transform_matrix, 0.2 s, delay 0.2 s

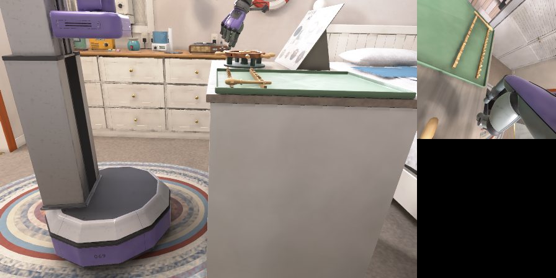R 586 -60 962, -8 35 -93, -59 -77 -24, 9, tips 15 28 122, 15 67 123, 6 36 87, -9 32 78, -18 32 69. Base. Camera 340 -1189 1020, 13 91 -39, 99 -13 2
matrix: 0.801 -0.593 -0.081 0.586 -0.534 -0.769 0.352 -0.060 -0.272 -0.239 -0.932 0.962; gripper: 0.009; thumb: 0.015 0.028 0.122; index: 0.015 0.067 0.123; middle: 0.006 0.036 0.087; ring: -0.009 0.032 0.078; little: -0.018 0.032 0.069
base: 0.000 0.000 0.000

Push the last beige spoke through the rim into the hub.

matrix: 0.862 -0.478 -0.166 0.566 -0.427 -0.864 0.268 -0.180 -0.272 -0.160 -0.949 0.961; index: 0.015 0.068 0.123; ring: -0.009 0.031 0.077; little: -0.017 0.032 0.070
